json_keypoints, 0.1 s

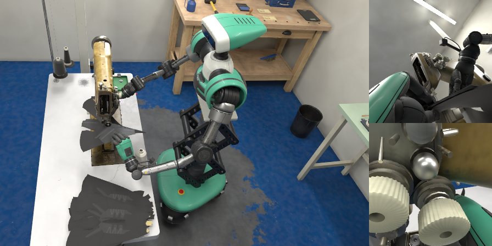R 573 88 214, 26 59 -76, 92 -38 2, 7, tips 15 31 125, 16 62 126, 6 43 74, -10 40 66, -21 39 60. L 519 212 190, 48 -86 -16, -7 14 -99, 0, tips 15 -37 126, 22 -52 126, 3 -50 126, -12 -47 122, -27 -49 110. Base. Camera 540 1251 1367, -22 -67 -71, -98 15 16
{"right": {"points": [541.7, 16.3, 305.5, 560.3, 92.8, 213.9, 585.3, 82.5, 214.4], "thumb": [14.9, 30.8, 124.7], "index": [15.5, 62.3, 125.5], "middle": [6.3, 43.3, 73.9], "ring": [-10.0, 40.1, 65.9], "little": [-21.4, 38.7, 59.8]}, "left": {"points": [461.6, 315.5, 209.4, 518.1, 213.3, 180.0, 519.6, 210.4, 199.7], "thumb": [14.8, -36.6, 125.6], "index": [21.6, -51.7, 126.1], "middle": [2.9, -49.9, 125.8], "ring": [-12.3, -47.5, 122.0], "little": [-27.3, -49.0, 109.6]}, "base": [0.0, 0.0, 0.000]}

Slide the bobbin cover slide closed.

{"right": {"points": [543.8, 1.9, 305.4, 561.6, 79.1, 214.3, 586.7, 69.3, 214.8], "thumb": [15.2, 30.6, 124.6], "index": [15.0, 62.4, 125.7], "middle": [6.2, 43.6, 73.4], "ring": [-10.0, 40.0, 65.8], "little": [-21.1, 38.7, 59.8]}, "left": {"points": [461.6, 315.1, 209.4, 518.1, 212.9, 179.7, 519.5, 210.0, 199.4], "thumb": [16.9, -56.9, 118.3], "index": [19.5, -38.8, 120.6], "middle": [3.9, -44.0, 122.9], "ring": [-12.2, -48.1, 121.9], "little": [-27.1, -49.4, 109.6]}, "base": [0.1, -0.1, 0.000]}
